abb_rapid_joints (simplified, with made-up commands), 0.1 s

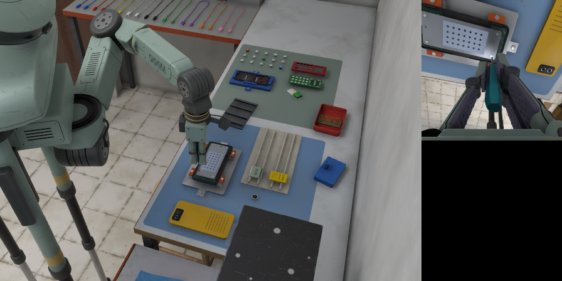R joints -79 108 71 139 64 88 -46, 517 17 105, 0 0 -100, -29 -96 0, 12. Torso joints 605. Base. Camera 399 -782 926, 14 71 -69, 98 -19 -1
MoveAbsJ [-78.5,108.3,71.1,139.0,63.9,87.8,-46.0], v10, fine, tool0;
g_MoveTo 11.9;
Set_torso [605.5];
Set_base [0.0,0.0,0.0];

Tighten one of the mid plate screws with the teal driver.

MoveAbsJ [-78.9,109.0,71.1,139.1,63.6,87.2,-72.6], v30, fine, tool0;
g_MoveTo 0.0;
